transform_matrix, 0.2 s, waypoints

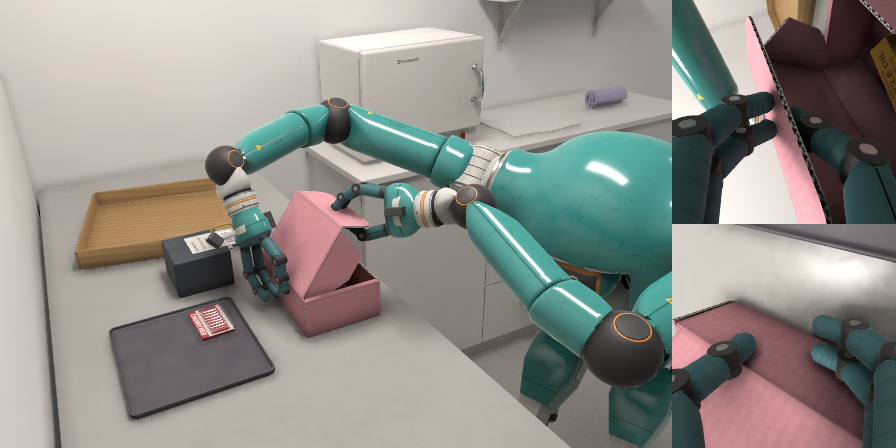R 491 -402 51, 8 53 -85, -12 -84 -53, 40, tips 0 -29 145, 12 28 146, -12 28 147. L 370 -340 168, 22 -95 -20, 26 26 -93, 5, tips 0 9 146, 12 -15 147, -12 -12 147. Base. Camera 1096 326 598, -66 -63 -42, -67 74 -5
right matrix: 0.989 -0.122 0.083 0.491 -0.147 -0.838 0.526 -0.402 0.005 -0.532 -0.847 0.051; gripper: 0.040; thumb: 0.000 -0.029 0.145; index: 0.012 0.028 0.146; middle: -0.012 0.028 0.147
left matrix: -0.938 0.262 0.225 0.370 -0.155 0.261 -0.953 -0.340 -0.309 -0.929 -0.205 0.168; gripper: 0.005; thumb: 0.000 0.009 0.146; index: 0.012 -0.015 0.147; middle: -0.012 -0.012 0.147
base: 0.000 0.000 0.000

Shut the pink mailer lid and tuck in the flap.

right matrix: 0.990 -0.118 0.081 0.490 -0.143 -0.838 0.526 -0.401 0.006 -0.533 -0.846 0.051; gripper: 0.042; thumb: 0.000 -0.031 0.146; middle: -0.012 0.029 0.147
left matrix: -0.982 0.076 0.170 0.369 -0.144 0.269 -0.952 -0.339 -0.118 -0.960 -0.254 0.176; gripper: 0.024; thumb: 0.000 0.023 0.145; index: 0.012 -0.027 0.146; middle: -0.012 -0.023 0.146
